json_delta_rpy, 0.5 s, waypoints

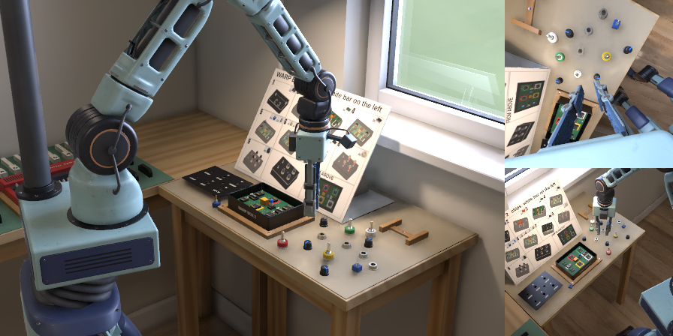R 493 86 903, 1 1 -100, -57 -82 -1, 26. Base. Camera -163 -1256 1650, 33 85 -41, 93 -36 0

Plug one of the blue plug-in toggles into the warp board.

{"arm": {"position": {"x": 33.2, "y": -127.0, "z": -4.5}, "rotation": {"roll": -0.6, "pitch": 0.0, "yaw": 49.3}}, "base": {"forward": 0.1, "left": 0.1, "turn_left": 0.0}}
